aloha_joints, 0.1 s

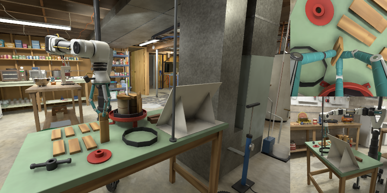R joints 86 66 -95 57 -87 81 17, 564 -573 144, 0 0 -100, -90 45 0, 5, tips 0 -12 199, 5 5 198, -5 5 198. Torso joints 384. Base. Camera 1053 -1045 342, -47 86 -18, 88 48 -1
[1.507, 1.160, -1.658, 1.001, -1.520, 1.407, 0.302, 0.03, 0.000, -0.012, 0.199, 0.005, 0.005, 0.198, -0.005, 0.005, 0.198, 0.384, 0.000, 0.000, 0.000]

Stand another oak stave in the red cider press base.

[1.507, 1.161, -1.658, 1.002, -1.520, 1.407, 0.302, 0.07, 0.000, 0.008, 0.190, -0.014, -0.009, 0.189, 0.012, -0.008, 0.190, 0.384, 0.000, 0.000, 0.000]
